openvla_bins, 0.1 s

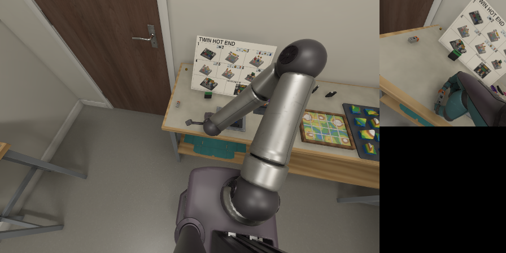R 93 -3 878, 0 47 88, 13 -88 46, 19, tips 15 24 124, 15 72 125, 7 44 68, -10 40 61, -21 39 55. Base. Camera 791, 0 -47 -88

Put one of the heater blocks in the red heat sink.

128 127 126 128 128 128 10 128 128 128 128 128 128 128 128 128 128 128 128 128 128 128 128 128 128
